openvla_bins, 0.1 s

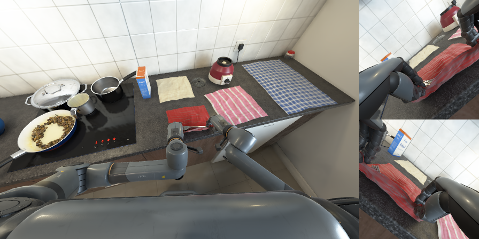R 165 40 663, -13 28 95, -33 -92 22, 0, tips 17 42 122, 24 55 125, 6 53 124, -13 48 121. L -10 67 636, -3 25 97, 11 96 -24, 0, tips 17 -40 124, 24 -53 125, 6 -51 125, -13 -47 121. Base. Head -2 55. Camera 1520, 0 -57 -82

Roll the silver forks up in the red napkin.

127 125 130 119 131 127 0 128 128 128 128 128 128 128 128 128 128 128 128 127 125 129 118 129 127 0 128 128 128 128 128 128 128 128 128 128 128 128 128 128 128 128 128
